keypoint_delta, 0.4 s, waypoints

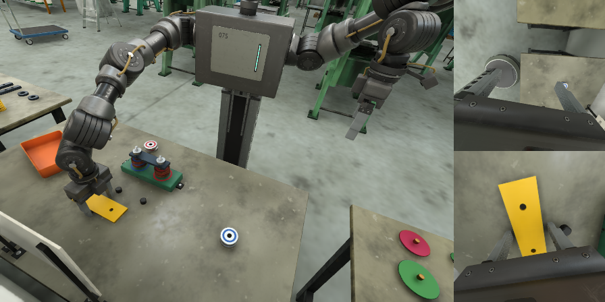R -340 600 408, 0 100 0, 39 0 92, 72. L 353 274 463, 0 100 0, -54 0 -84, 110. Base. Camera 612, 6 65 76, 100 -10 0

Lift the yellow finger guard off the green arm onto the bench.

R500481501508500521492500478 L499500499501501500501500500 B500500500
